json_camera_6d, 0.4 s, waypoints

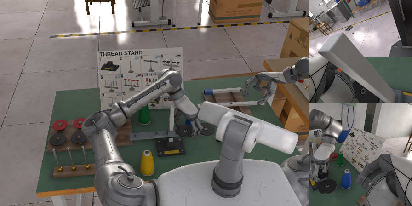R 396 -21 1250, -42 82 39, -66 -58 49, 44, tips 14 21 134, 26 81 135, 7 81 136, -11 43 71. L 131 111 1310, 0 78 63, -79 -39 47, 68, tips 12 -8 134, 26 -93 135, 7 -92 135, -11 -45 64. Base. Camera 1028, -1 -77 -64
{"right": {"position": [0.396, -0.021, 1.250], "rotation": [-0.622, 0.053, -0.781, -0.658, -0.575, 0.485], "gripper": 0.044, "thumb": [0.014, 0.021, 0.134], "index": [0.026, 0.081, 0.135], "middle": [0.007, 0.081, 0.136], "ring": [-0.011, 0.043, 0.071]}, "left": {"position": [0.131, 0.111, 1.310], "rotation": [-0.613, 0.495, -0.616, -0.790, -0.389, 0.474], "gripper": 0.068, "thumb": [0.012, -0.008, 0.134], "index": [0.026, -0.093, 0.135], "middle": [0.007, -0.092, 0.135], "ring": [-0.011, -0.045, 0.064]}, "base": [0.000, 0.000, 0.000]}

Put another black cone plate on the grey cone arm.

{"right": {"position": [0.395, -0.021, 1.250], "rotation": [-0.624, 0.047, -0.780, -0.658, -0.570, 0.492], "gripper": 0.045, "thumb": [0.014, 0.020, 0.134], "index": [0.026, 0.081, 0.135], "middle": [0.007, 0.081, 0.136], "ring": [-0.011, 0.044, 0.071]}, "left": {"position": [0.131, 0.111, 1.310], "rotation": [-0.608, 0.499, -0.618, -0.794, -0.378, 0.476], "gripper": 0.072, "thumb": [0.011, -0.006, 0.134], "index": [0.026, -0.095, 0.135], "middle": [0.007, -0.094, 0.135], "ring": [-0.011, -0.044, 0.064]}, "base": [0.000, -0.001, 0.000]}
